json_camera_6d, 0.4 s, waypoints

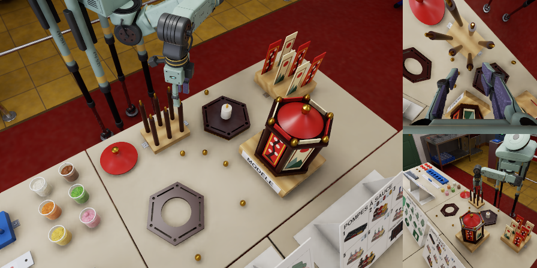R -71 -126 886, -2 55 84, 25 -81 53, 50. Base. Camera 902, 2 -55 -84
{"arm": {"position": [-0.071, -0.126, 0.886], "rotation": [-0.969, -0.215, 0.123, 0.247, -0.809, 0.533], "gripper": 0.050}, "base": [0.000, 0.000, 0.000]}

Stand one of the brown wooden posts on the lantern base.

{"arm": {"position": [-0.072, -0.086, 0.946], "rotation": [-0.968, -0.217, 0.123, 0.249, -0.808, 0.535], "gripper": 0.050}, "base": [0.000, 0.000, 0.000]}
